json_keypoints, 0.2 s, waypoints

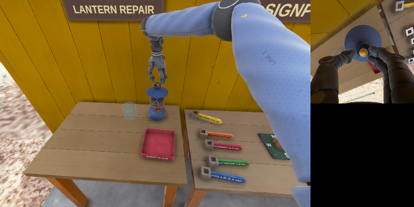R 974 65 316, 0 0 -100, -55 -83 0, 33, tips 0 -28 177, 15 27 178, -15 27 178. Camera 144 5 801, 77 7 -63, 8 -100 0
{"arm": {"points": [974.3, 65.9, 436.5, 989.1, 87.6, 316.4, 959.7, 43.3, 316.5], "thumb": [0.0, -28.4, 176.5], "index": [15.2, 27.2, 178.0], "middle": [-15.2, 27.3, 178.0]}}

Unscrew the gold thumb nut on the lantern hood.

{"arm": {"points": [975.7, 65.1, 435.6, 998.4, 77.2, 315.4, 952.4, 50.6, 315.8], "thumb": [0.0, -28.5, 176.5], "index": [15.2, 27.5, 178.0], "middle": [-15.2, 27.4, 178.0]}}
